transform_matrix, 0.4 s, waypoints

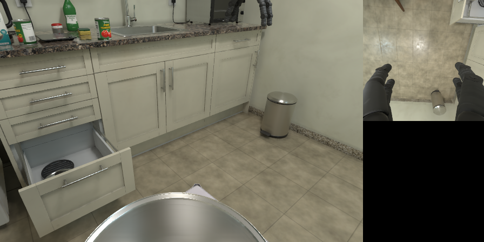R 932 50 1054, -1 0 -100, -8 100 0, 126, tips 18 -74 147, 18 74 147, -18 74 147, -18 -74 147. Camera 227 -479 1119, 55 69 -48, 79 -62 1
matrix: -0.997 -0.082 -0.010 0.932 -0.082 0.997 0.000 0.050 0.010 0.001 -1.000 1.054; gripper: 0.126; thumb: 0.018 -0.074 0.147; index: 0.018 0.074 0.147; middle: -0.018 0.074 0.147; ring: -0.018 -0.074 0.147

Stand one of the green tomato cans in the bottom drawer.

matrix: -0.924 -0.381 -0.038 0.815 -0.380 0.925 -0.014 0.134 0.040 0.001 -0.999 1.054
